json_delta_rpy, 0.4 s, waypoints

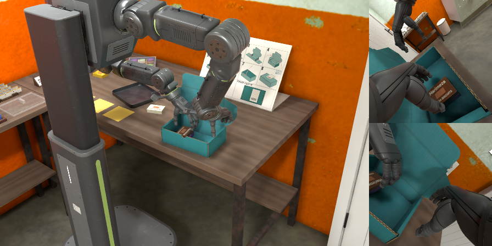R 261 -364 117, 20 3 -98, 96 18 21, 68, tips 12 -1 105, 17 80 105, 3 79 105, -11 80 102, -23 80 90. L 257 -201 68, 0 0 -100, -18 98 0, 64, tips 13 -1 105, 18 -77 106, 3 -77 105, -11 -78 102, -23 -79 90. Base. Camera -751 -1090 879, 64 57 -51, 65 -76 -3

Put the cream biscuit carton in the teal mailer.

{"right": {"position": {"x": -13.8, "y": 136.6, "z": 1.8}, "rotation": {"roll": 1.5, "pitch": -6.6, "yaw": 1.9}, "grip": 0.84, "thumb": {"thumb_x": 0.1, "thumb_y": 0.1, "thumb_z": 0.0}, "index": {"index_x": 0.0, "index_y": 0.2, "index_z": 0.0}, "middle": {"middle_x": 0.0, "middle_y": 0.2, "middle_z": 0.0}, "ring": {"ring_x": 0.1, "ring_y": 0.9, "ring_z": -0.1}, "little": {"little_x": -0.1, "little_y": 1.1, "little_z": -0.1}}, "left": {"position": {"x": -14.1, "y": 87.2, "z": 48.9}, "rotation": {"roll": -4.9, "pitch": -0.6, "yaw": 7.5}, "grip": 0.81, "thumb": {"thumb_x": 0.0, "thumb_y": 1.0, "thumb_z": 0.0}, "index": {"index_x": 0.0, "index_y": -0.2, "index_z": 0.0}, "middle": {"middle_x": 0.0, "middle_y": -1.3, "middle_z": 0.0}, "ring": {"ring_x": 0.0, "ring_y": -1.3, "ring_z": 0.0}, "little": {"little_x": 0.0, "little_y": -0.5, "little_z": 0.0}}, "base": {"forward": -0.1, "left": -0.2, "turn_left": 0.0}}
